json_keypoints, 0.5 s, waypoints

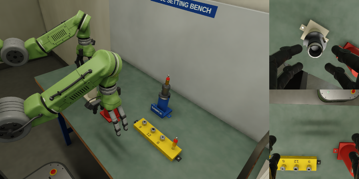R 365 -279 187, 0 0 -100, 0 100 0, 126, tips 18 -74 147, 18 74 147, -18 74 147, -18 -74 147. L 495 65 203, 0 0 -100, 44 -90 0, 50, tips 18 38 147, 18 -28 147, -18 -28 147, -18 28 147. Base. Camera 89 -655 712, 58 53 -62, 70 -71 5
{"right": {"points": [364.8, -279.5, 307.4, 364.6, -352.4, 187.3, 364.6, -206.3, 187.5], "thumb": [18.4, -73.8, 146.7], "index": [18.4, 73.6, 146.7], "middle": [-18.4, 73.6, 146.7], "ring": [-18.4, -73.6, 146.7]}, "left": {"points": [495.4, 65.6, 322.8, 510.4, 34.0, 202.8, 479.9, 96.9, 202.8], "thumb": [18.4, 37.6, 147.0], "index": [18.4, -28.3, 147.0], "middle": [-18.4, -28.3, 147.0], "ring": [-18.4, 28.3, 146.9]}, "base": [0.0, 0.0, 0.000]}

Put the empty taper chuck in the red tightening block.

{"right": {"points": [365.2, -279.4, 307.3, 365.1, -352.4, 187.2, 365.1, -206.3, 187.3]}, "left": {"points": [494.4, 65.4, 322.9, 505.4, 42.5, 203.0, 483.4, 88.0, 202.9], "thumb": [18.4, 23.1, 145.6], "index": [18.4, -18.9, 145.4], "middle": [-18.4, -18.9, 145.4], "ring": [-18.4, 18.9, 145.4]}}
